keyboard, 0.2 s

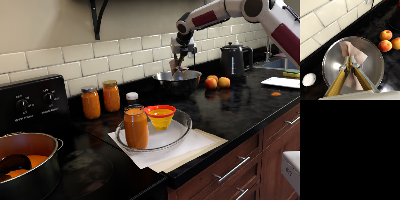R 127 225 1310, -10 73 67, 99 0 15, 2. Camera 409, -2 30 95, 100 7 0

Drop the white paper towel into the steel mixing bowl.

> a3 f28 w11 q1 z3
